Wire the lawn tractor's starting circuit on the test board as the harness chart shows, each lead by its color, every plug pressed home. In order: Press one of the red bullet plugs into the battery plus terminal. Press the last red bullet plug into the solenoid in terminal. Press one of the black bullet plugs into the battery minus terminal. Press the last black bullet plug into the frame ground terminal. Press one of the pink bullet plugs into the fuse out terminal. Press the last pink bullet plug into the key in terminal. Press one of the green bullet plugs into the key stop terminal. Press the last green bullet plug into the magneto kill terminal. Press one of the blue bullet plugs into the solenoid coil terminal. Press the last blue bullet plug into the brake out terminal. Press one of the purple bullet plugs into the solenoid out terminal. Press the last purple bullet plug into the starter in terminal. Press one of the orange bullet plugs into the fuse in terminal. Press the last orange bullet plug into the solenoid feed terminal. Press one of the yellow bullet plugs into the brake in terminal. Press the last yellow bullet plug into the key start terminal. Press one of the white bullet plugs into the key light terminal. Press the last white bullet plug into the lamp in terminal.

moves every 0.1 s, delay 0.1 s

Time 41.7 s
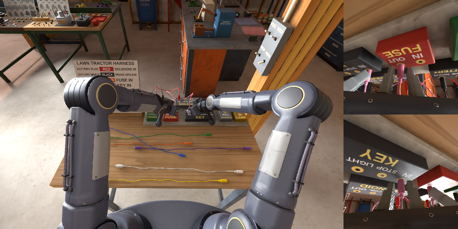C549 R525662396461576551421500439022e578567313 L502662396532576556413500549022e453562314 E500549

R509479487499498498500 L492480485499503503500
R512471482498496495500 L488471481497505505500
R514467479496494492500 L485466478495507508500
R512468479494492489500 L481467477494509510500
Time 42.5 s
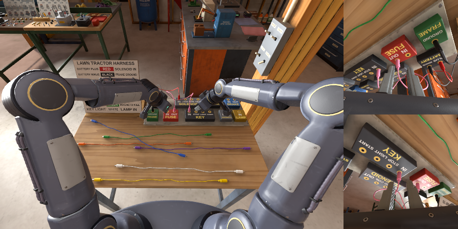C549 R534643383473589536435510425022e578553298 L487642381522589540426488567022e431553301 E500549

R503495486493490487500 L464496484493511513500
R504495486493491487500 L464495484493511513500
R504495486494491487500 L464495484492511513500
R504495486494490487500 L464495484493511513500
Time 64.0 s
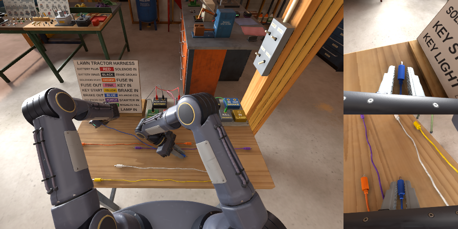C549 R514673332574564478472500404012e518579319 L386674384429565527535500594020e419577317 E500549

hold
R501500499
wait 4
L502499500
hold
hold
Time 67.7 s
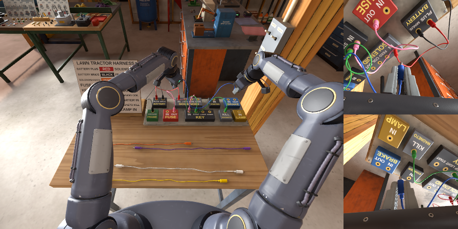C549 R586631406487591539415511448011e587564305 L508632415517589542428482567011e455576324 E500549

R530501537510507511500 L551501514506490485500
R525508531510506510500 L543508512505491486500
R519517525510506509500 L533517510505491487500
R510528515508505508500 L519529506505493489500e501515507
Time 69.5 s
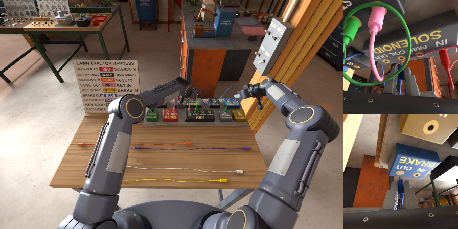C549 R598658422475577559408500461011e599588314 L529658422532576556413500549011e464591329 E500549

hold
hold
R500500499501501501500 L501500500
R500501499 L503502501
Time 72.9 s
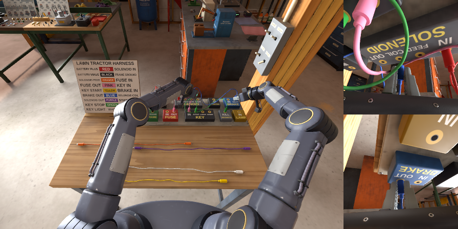C549 R598662422474576559408499461011e600590314 L530660425532576556413500549011e466596330 E500549

L498498493
L498498492
L498498492
L498499494
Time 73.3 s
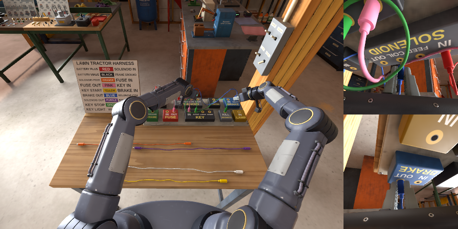C549 R598662422474576559408499461011e600590314 L530660423532576556413500549011e465593329 E500549

hold
hold
L499491498
L499483498
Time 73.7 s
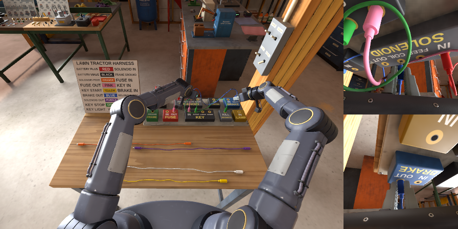C549 R598662422474576559408499461011e600590314 L529660423532576556413500549011e464592329 E500549

L500475498
L499471498
L499472499
L499480498
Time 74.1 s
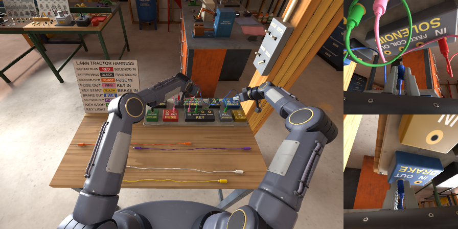C549 R598662422474576559408499461011e600591314 L529649423532576556413500549011e464587327 E500549

L499489498
hold
hold
hold
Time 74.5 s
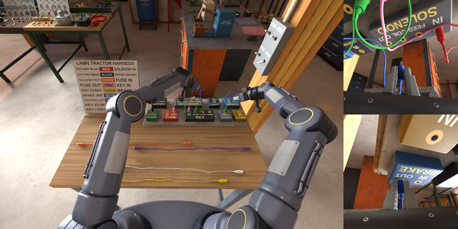C549 R598662422474576559408499461011e600590314 L530646423532576556413500549011e464586327 E500549

R499498498
hold
hold
hold
R499499499
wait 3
R499499499500500500511
hold
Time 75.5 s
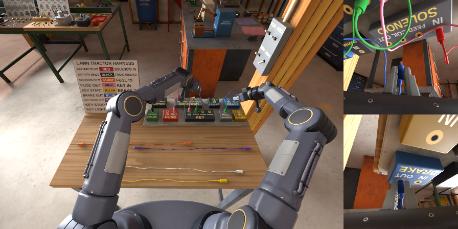C549 R598662422474576559408499461011e600591315 L530646423532576556413500549011e464586327 E500549

hold
hold
R499497497 L499500500
R501492494 L500502503
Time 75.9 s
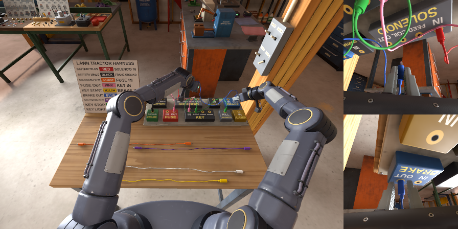C549 R598662422474576559408499461022e600591314 L530646423532576556413500549011e464587327 E500549

R503485489 L501506506
R506478484 L502511508
R507474481 L501514508
R507472481 L500516506
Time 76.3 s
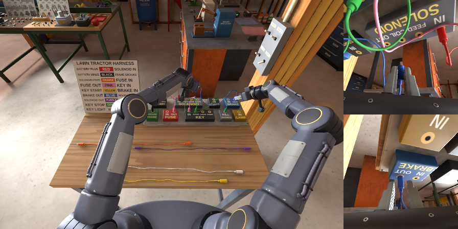C549 R600656417474576560408499462022e602583308 L531650426532576556413500549011e468594329 E500549

R506471481 L500517503
R506474483 L499517501
R504480487 L499514498
R501490494 L498510495
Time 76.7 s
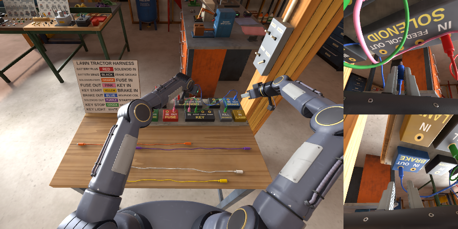C549 R603645410474576559408499461022e603575302 L531657428532576556413500549011e469598330 E500549

R500495498 L498507492
L497503490
L497500489
L496499490
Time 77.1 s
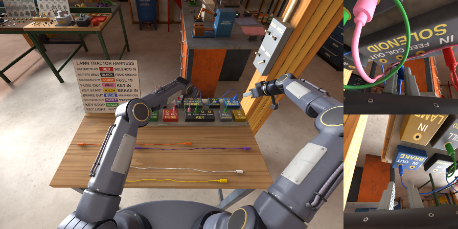C549 R604643410474576559408499461022e603574301 L530660425532576556413500549011e466594330 E500549

L497499493
L498499496
L499499498
hold
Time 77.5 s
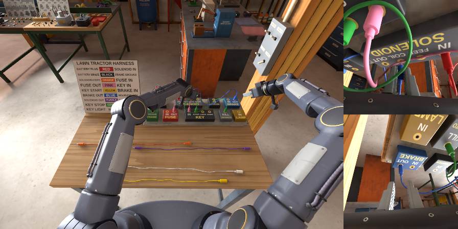C549 R604643410474576559408499461022e603574301 L530660423532576556413500549011e465593329 E500549

hold
L499499496
L498499493
L498499491
L498499489
L498499488
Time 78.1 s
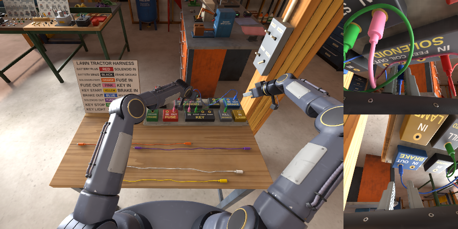C549 R604643410474576559408499461022e603574301 L529660420532576556413500549011e464589328 E500549

L497499488
L498500489
L498500491
hold
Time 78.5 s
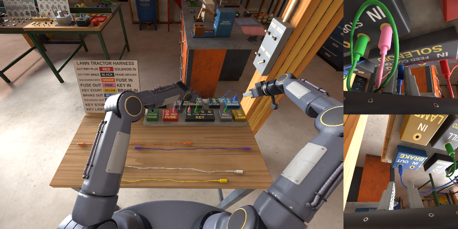C549 R604643410474576559408499461022e603574301 L529660416532576556413500549011e463585327 E500549

hold
L500499502
L500499506
L501498510
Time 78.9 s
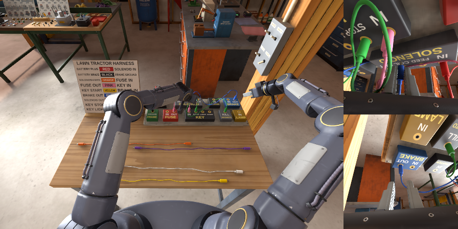C549 R604643410474576559408499461022e603574301 L529660416532576556413500549011e463586327 E500549

L501498512
L501499511
L500499508
L500498505
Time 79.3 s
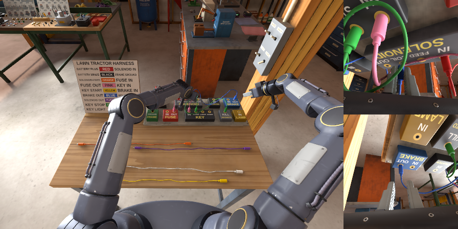C549 R604643410474576559408499461022e603574301 L530660422532576556413500549011e465591329 E500549

hold
L499499500
hold
hold
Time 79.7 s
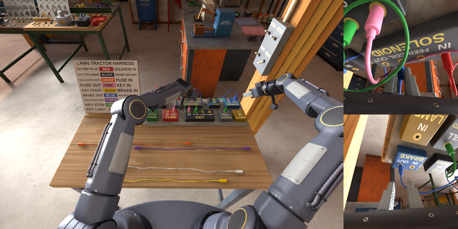C549 R604643410474576559408499461022e603574301 L530660423532576556413500549011e465592329 E500549

hold
R493497498500498499500 L499492499
R485494496500497499500 L498485499
R474489494500495500500 L497475499
R465486494500493500500 L497468498
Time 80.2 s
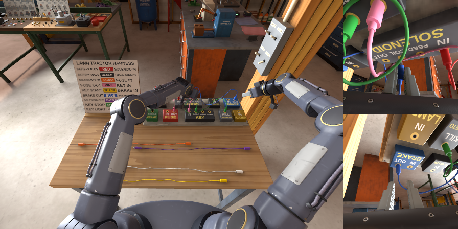C549 R599642409473577558409499458022e602572300 L529656423532576556413500549011e465589328 E500549

R459487494500491499500 L497465498
R455489494499490499500 L497467498
R453494496499490499500 L497472499
R451498498499490499500 L497476499
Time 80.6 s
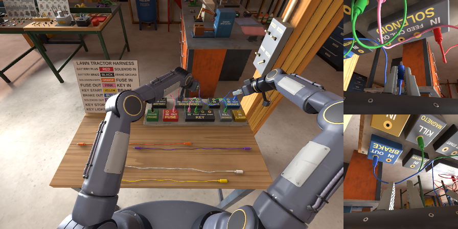C549 R582637407466577554416500446022e597567301 L529642423532576556413500549011e464584327 E500549

R450501498499490500500 L496478499
R452502499500490500500 L497481499
R455505502500491499500 L497484499
R458509507500493499500 L498488499
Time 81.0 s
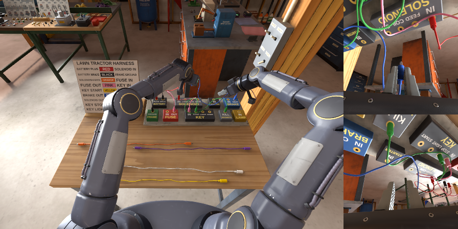C549 R561638406459578548424500434022e592567305 L528633423532576556413501549011e464581325 E500549

R463514513500494500500 L498493499
R468517516500495500500
R472517517500496500500
R474515516500496499500
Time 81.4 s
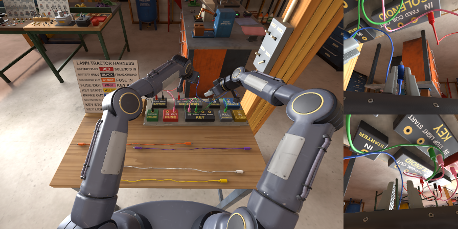C549 R546645412455578543430500428022e585575315 L527631423532576556413500549011e464581325 E500549

R480512512
R486508507500499500500
R493503503
hold
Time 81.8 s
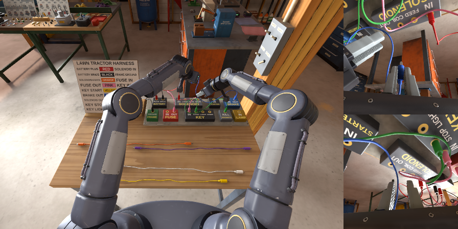C549 R538650417454579541433500426022e581579320 L527631423532576556413500549011e464581325 E500549

hold
hold
R500499499500500500496 L501497504503500498500
L504496511507500496500
R499500499 L506495518510499494500e500512506
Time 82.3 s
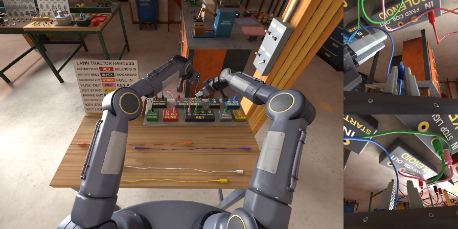C549 R538650418454579541433500426022e581579320 L528631425534574559413501549011e464582325 E500549

R498501500 L507493521512499493500
R495505502500500499500 L506493519511500493500
R493509505 L504495512508500495500
R490512507499500499500 L502497505505500498500
